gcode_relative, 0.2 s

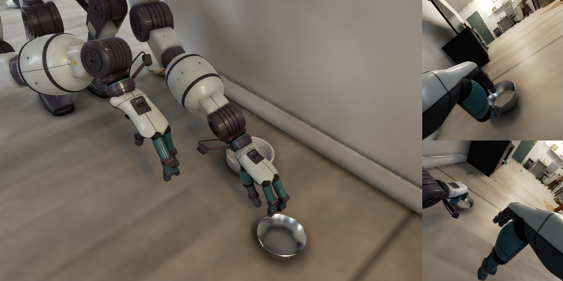R 790 -106 258, 0 0 -100, 100 0 0, 119, tips 21 -14 152, 30 130 154, 6 130 155. L 992 97 93, 35 1 -94, -94 1 -35, 35, tips 21 -30 153, 30 -86 155, 6 -86 155. Camera 1333 -415 827, -56 51 -65, 66 75 2

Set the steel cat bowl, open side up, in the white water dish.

T1 G91 G1 X-0.2 Y0.5 Z0.1
T2 G91 G1 X-0.1 Y0.1 Z0.0 A0.0 B0.0 C0.0 S36.1
